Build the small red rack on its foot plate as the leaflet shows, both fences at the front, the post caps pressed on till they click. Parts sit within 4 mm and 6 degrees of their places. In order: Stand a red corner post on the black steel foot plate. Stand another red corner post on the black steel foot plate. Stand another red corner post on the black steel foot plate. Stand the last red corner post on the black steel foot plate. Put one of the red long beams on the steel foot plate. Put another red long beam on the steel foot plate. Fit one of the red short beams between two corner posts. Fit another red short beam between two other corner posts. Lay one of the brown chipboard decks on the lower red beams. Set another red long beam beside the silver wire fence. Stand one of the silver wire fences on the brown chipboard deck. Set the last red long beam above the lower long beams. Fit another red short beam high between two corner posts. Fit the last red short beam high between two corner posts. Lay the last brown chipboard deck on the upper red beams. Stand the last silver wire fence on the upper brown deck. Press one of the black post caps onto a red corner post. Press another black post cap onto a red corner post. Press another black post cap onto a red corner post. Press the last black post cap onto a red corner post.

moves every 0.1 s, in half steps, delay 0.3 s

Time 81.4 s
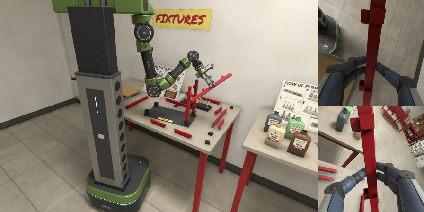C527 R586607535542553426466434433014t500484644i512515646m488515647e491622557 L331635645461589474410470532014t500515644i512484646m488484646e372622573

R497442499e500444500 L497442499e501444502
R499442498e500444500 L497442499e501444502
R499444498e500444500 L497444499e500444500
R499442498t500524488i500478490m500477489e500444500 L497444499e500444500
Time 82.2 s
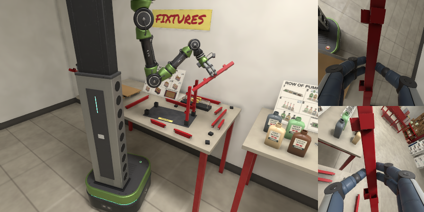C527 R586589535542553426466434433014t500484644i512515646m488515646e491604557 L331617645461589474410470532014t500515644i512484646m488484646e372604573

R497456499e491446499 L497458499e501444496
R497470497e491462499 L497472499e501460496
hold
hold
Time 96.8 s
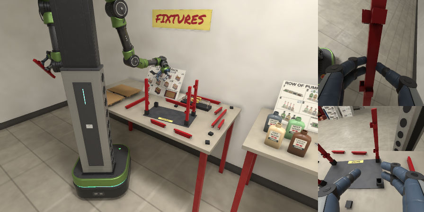C527 R508627636471555421408506538040t500470646i512528646m488528647e447589628 L261611639460567438408472529014t500516645i512485645m488485645e322591585

R520412580519484487500 L500508487477510501500
R512440555513488494500 L501506489485508501500
R505466528 L500502494492504501500
hold
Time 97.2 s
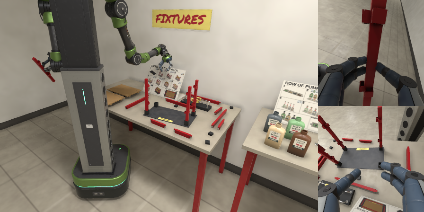C527 R515611654486568428405510528040t500470646i512528646m488528647e450586635 L261613636454555431412478542014t500516645i512485645m488485645e321591583

R500494500
hold
R499498498
hold
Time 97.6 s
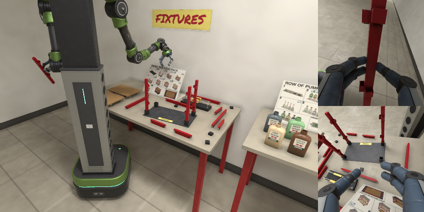C527 R516605659490571430404511525040t500470646i512528646m488528647e451586637 L261613635452551429413480545014t500516645i512485645m488485645e321591582

hold
hold
L497498499
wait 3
B500499499
B498496492
B495490481
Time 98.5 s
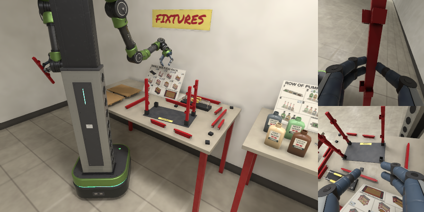C527 R516605659490571430404511525040t500470646i512528646m488528647e451585637 L261613635452551429413480545014t500516645i512485645m488485645e321591583

B492483470
B489477459
B486472449
B483468440
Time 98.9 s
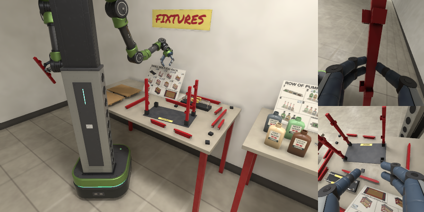C527 R520604653488571430405512528040t500470646i512528646m488528647e457586631 L264614639449551431415480548014t500516645i512485645m488485645e325591583

B481464433
Lt500475488i500520491m500520491 B479461427
B478460424
B477459422
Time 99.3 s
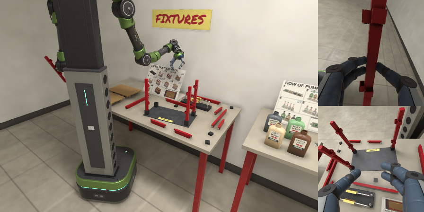C527 R543605621476571433411511543040t500470646i512528646m488528647e478586609 L288613648439551440424480561014t500516645i512485645m488485645e339591584

B477459422
B478460424
B480462428
R496496501499500498500 B481464434
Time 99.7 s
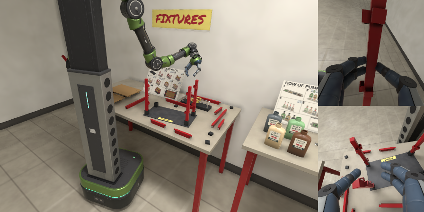C527 R564605571462571441423511563040t500470646i512528646m488528647e497586573 L322613656426551456440480577014t500516645i512485645m488485645e357591582

B483468441
B486473449
B489478459
B492484470
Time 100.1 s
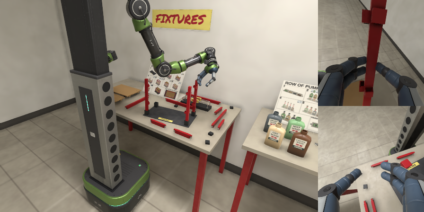C527 R573605522450571450438511578040t500470646i512528646m488528647e508585540 L354613656419551472457480588014t500516645i512485645m488485645e372591577

R495498504 B495490482
B499496492
B501496492
B503491483
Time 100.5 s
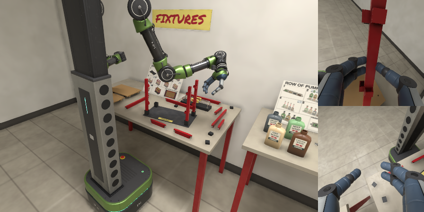C527 R573605495445571456447511584040t500470646i512528646m488528647e510585524 L371613653416551482468480592014t500516645i512485645m488485645e379591574

B505484472
B507478461
B508472450
B509467441
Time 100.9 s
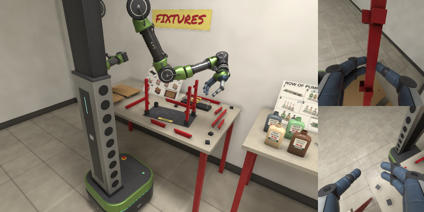C527 R572604489444571458451512586040t500470646i512528646m488528647e513585517 L377614655416551485471480594014t500516645i512485645m488485645e384591574

B510463435
B511460429
B511458425
B511457422
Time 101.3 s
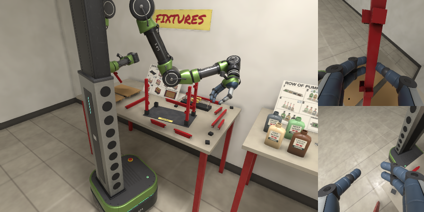C527 R575605458437571468465512593040t500470646i512528646m488528647e520586495 L408613653414551499487480597014t500516645i512485645m488485645e403591572

B511456422
B511457423
B510459427
B509462432
